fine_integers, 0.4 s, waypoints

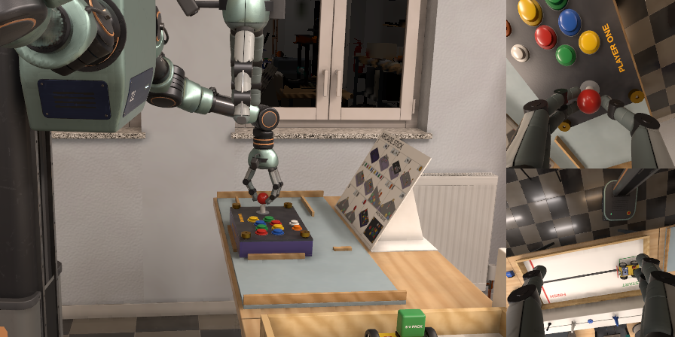R 330 -399 534, 0 0 -100, 0 100 0, 126, tips 0 -75 146, 12 74 147, -12 74 147. L 354 673 110, 1 1 -100, -93 37 -1, 27, tips 0 22 146, 12 -22 147, -12 -22 147. Base. Camera 357 -1232 649, -2 97 -23, 100 2 2
33020,-39868,53419,6,-31394,10,12610,0,-7490,14558,1151,7365,14673,-1152,7365,14673,35418,67343,10963,-17639,25865,-7,2745,0,2239,14560,1151,-2206,14710,-1151,-2224,14657,0,0,0

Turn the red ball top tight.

32985,-39893,53412,5,-31407,6,12610,0,-7487,14559,1152,7360,14675,-1151,7360,14675,35414,67543,10963,-3857,31145,28,1278,0,2005,14498,1152,-1874,14628,-1152,-2177,14670,-26,6,2
